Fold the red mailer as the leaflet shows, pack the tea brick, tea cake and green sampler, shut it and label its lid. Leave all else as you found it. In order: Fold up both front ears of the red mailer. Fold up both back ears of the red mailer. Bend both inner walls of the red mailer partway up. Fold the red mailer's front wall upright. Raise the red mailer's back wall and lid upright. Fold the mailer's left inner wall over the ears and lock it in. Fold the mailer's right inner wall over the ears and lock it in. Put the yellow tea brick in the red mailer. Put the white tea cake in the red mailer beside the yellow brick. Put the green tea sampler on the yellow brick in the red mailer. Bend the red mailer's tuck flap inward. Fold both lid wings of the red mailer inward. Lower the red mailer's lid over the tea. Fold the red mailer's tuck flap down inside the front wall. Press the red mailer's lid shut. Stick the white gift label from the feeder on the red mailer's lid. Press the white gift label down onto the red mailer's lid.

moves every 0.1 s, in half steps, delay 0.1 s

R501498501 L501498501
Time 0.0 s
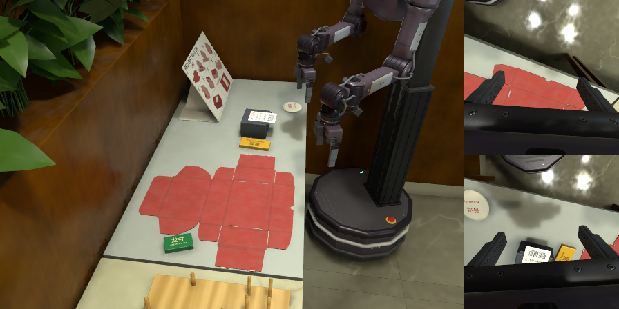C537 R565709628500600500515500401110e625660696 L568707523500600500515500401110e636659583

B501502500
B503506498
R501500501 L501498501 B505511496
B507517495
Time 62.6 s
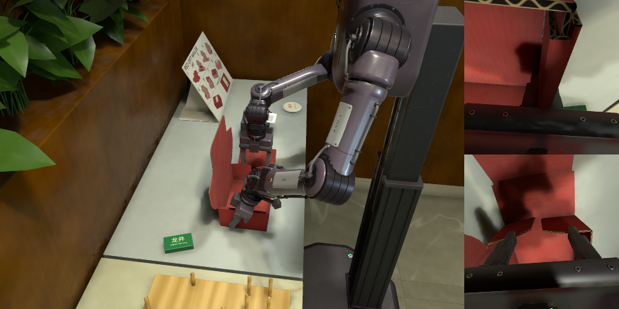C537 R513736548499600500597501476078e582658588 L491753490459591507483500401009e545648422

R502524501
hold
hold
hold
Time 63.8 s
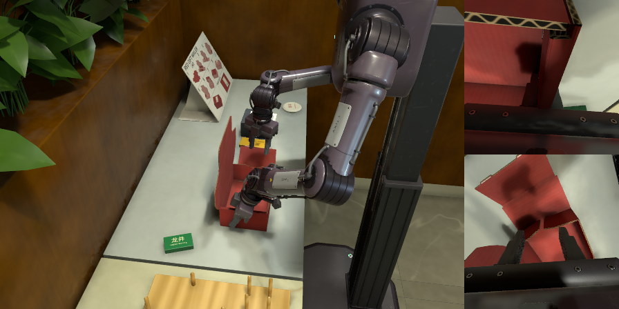C537 R516723556492600500576506435051e598658582 L491753490459591507483500401009e545648422

R499498568491556515500
R497500579490556517480
R496500582488554519500
R492502581488554519494
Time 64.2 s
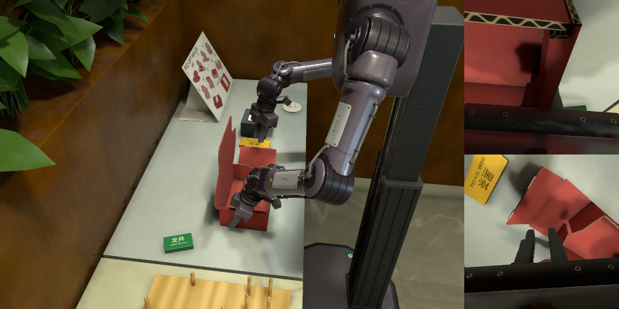C537 R516722573480598498541507409017e610653589 L491753490459591507483500401009e545648422

R487512571490556517500
R483526564491556515500
R483546554493556512500
R486564543492554510500
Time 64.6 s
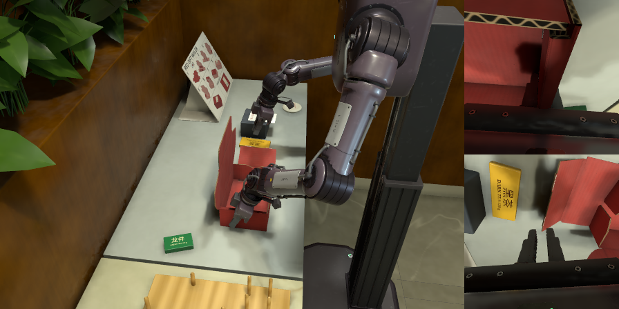C537 R513728587468595502498502400014e615651589 L491753490459591507483500401009e545648422

R492578525496534507500
R497584511
R499574504
R502556500500500500500
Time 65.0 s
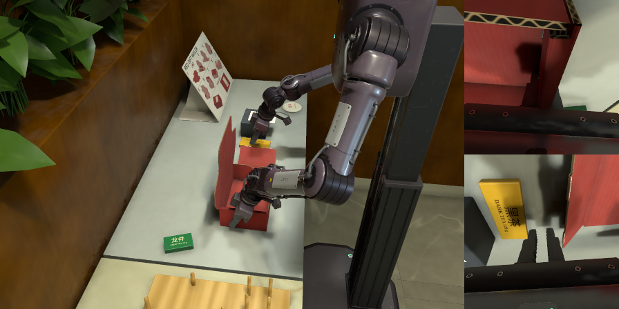C537 R512745591466594506483500401014e610653589 L491753490459591507483500401009e545648422

R501532498
hold
hold
hold
hold
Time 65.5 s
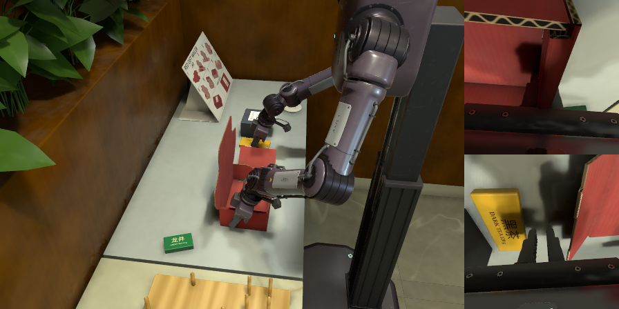C537 R512749591466594505483499402014e609654588 L491753490459591507483500402009e545648422

hold
R500502498
hold
R498502499
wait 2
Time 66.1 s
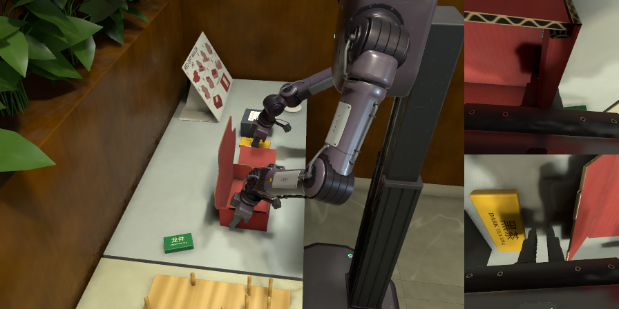C537 R512749591466594505483499401014e609654588 L491753490459591507483500402009e545648422

hold
R495498487
R491496473502500500500
R491486463
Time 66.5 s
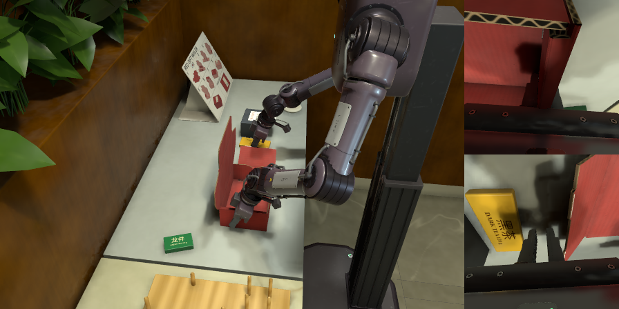C537 R511749588466594506483500401014e608654588 L491753490459591507483500402009e545648422

R493476456
R492468452
R490466451
R488464452
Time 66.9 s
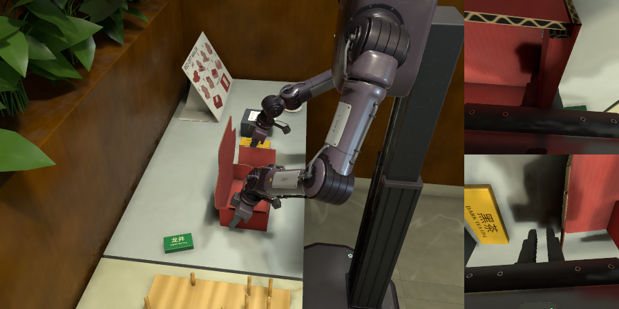C537 R509742578466594506483500401014e610654586 L491753490459591507483500402009e545648422

R490466453
R490470453
R490472453500500498522
R488474453
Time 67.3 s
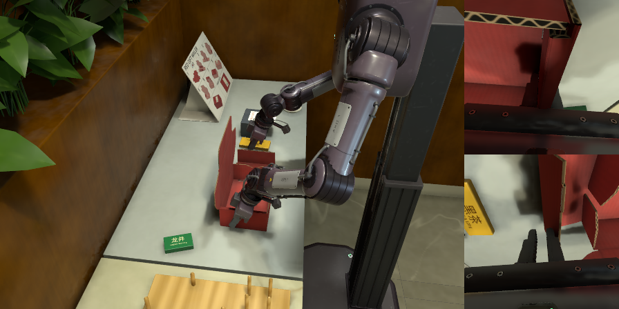C537 R507735568467594506483500402014e609655585 L491753490460591507483500402009e545648422

R490480451500500500540
R490484451500500500540
R491488455500500500540
R495494472500500500538
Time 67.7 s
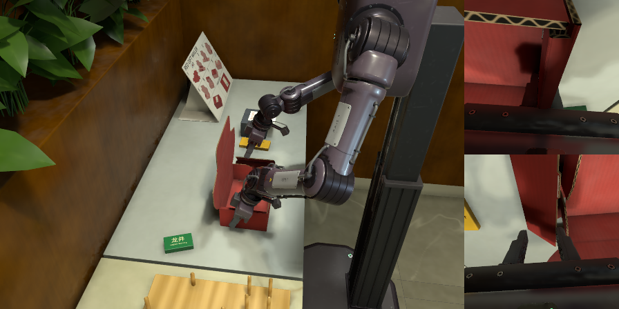C537 R505731557467594506483501402054e605656585 L491753490460591507483500402009e545648422

R498500492
hold
hold
hold
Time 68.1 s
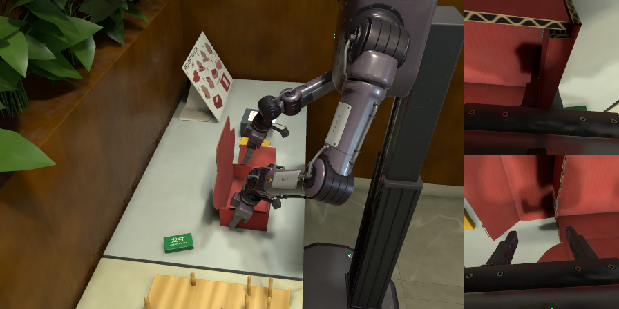C537 R505731556467594507483501402080e604656585 L491753490460591507483500402009e545648422

R500502498
R496508484
R493514471
R492522467
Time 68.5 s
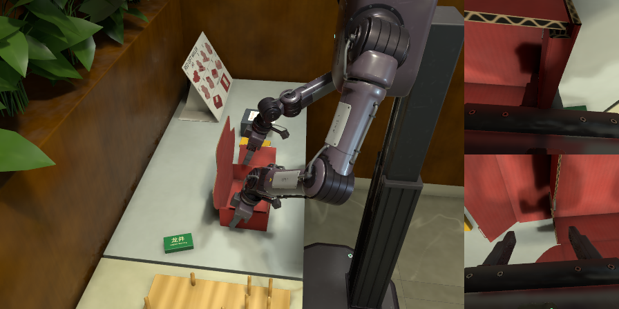C537 R505732553467594506483501402080e602657584 L491753490460591507483500402009e545648422

R495530470
R495536481
R497540488499500502486
R493540498500500506500
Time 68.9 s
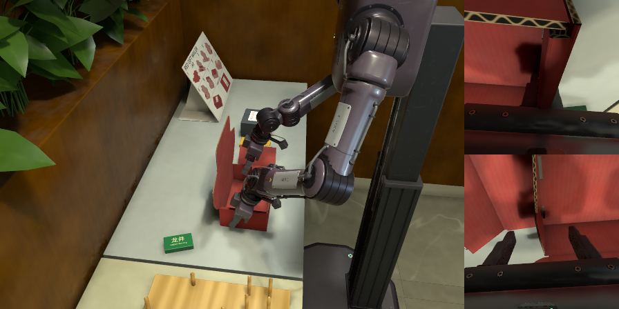C537 R503740548466594506483500402080e598658581 L491753490460591507483500402009e545648422

R492540502502500510460
R490538502503500512460
R490532502501500510460
R492518502499500504460
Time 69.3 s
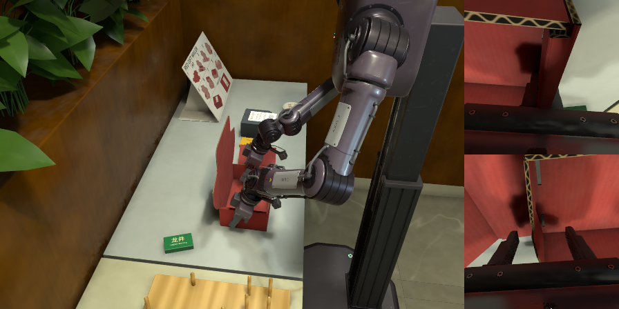C537 R502748548459591508482500402056e596659580 L491753490460591507483500402009e545648422

hold
R500500500500500500500
R500500500500500500468
hold
